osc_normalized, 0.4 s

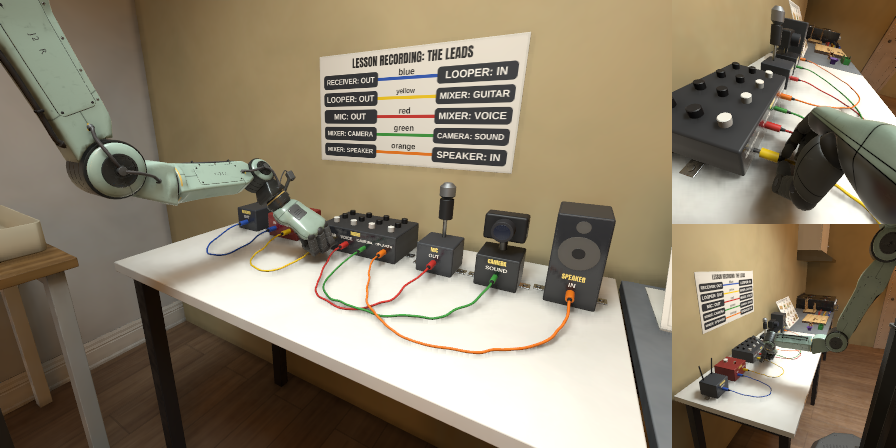R 590 -277 18, 40 -7 -91, -32 -94 -7, 0, tips 22 42 129, 24 68 131, 8 53 90, -14 49 80. Base. Camera -259 -622 375, 90 31 -30, 32 -95 -1

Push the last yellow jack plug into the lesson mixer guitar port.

[0.013, 0.000, 0.000, 0.000, 0.000, 0.000, 1.00, 0.006, 0.026, -0.010, 0.009, -0.030, -0.008, -0.006, -0.001, -0.007, 0.000, 0.000, 0.000, 0.000, 0.000, 0.000]
